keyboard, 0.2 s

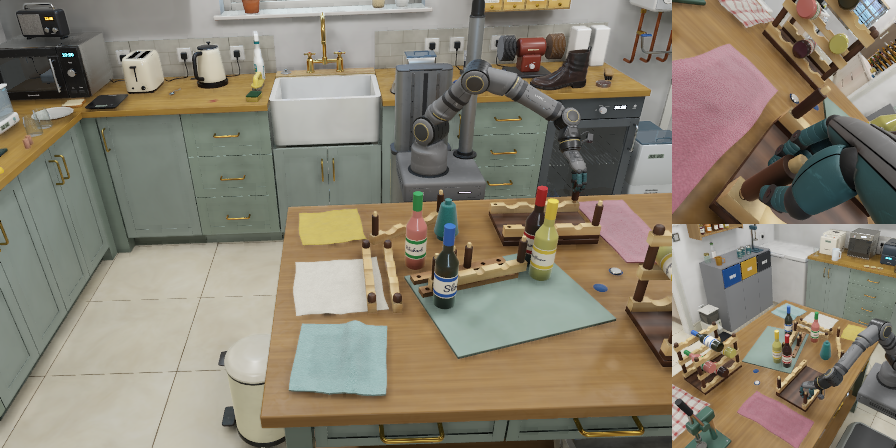R 727 806 1543, 5 100 -4, -1 -4 -100, 13, tips 13 27 104, 20 54 105, 6 52 105. Base. Camera 908, -2 51 86, 100 4 0

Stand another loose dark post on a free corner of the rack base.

> x13 index 0 -1 -1 middle -1 2 0
